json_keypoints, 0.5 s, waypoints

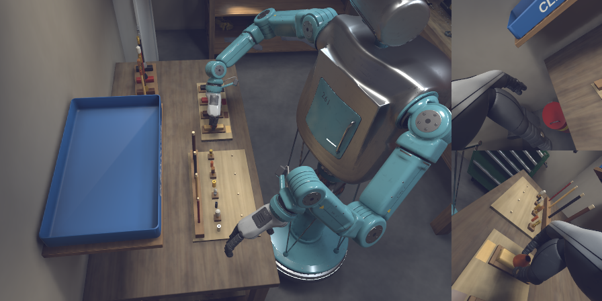R 362 -358 52, 5 -2 -100, 48 87 1, 17, tips 15 23 124, 15 64 126, 7 45 63. L 537 247 293, 0 0 -100, -100 0 0, 96, tips 15 12 123, 21 -106 124, 4 -106 125. Base. Camera 782 552 1104, -30 -56 -77, -90 43 4
{"right": {"points": [356.3, -356.2, 172.2, 353.4, -374.1, 52.2, 371.2, -342.0, 52.6], "thumb": [15.2, 22.8, 124.3], "index": [15.2, 64.0, 125.5], "middle": [6.5, 45.2, 62.9]}, "left": {"points": [537.0, 246.6, 413.2, 478.7, 246.8, 293.4, 594.7, 246.8, 293.1], "thumb": [15.2, 12.0, 123.1], "index": [21.2, -105.7, 124.2], "middle": [4.1, -106.2, 125.3]}, "base": [0.0, 0.0, 0.000]}

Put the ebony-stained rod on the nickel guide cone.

{"right": {"points": [356.3, -356.2, 172.1, 352.1, -376.6, 52.0, 372.7, -339.5, 52.5], "thumb": [15.0, 21.5, 124.3], "index": [15.2, 71.6, 125.6], "middle": [6.5, 45.3, 70.7]}, "left": {"points": [537.0, 246.7, 413.1, 478.6, 247.0, 293.2, 594.6, 246.9, 292.9]}, "base": [-0.1, -0.1, 0.000]}
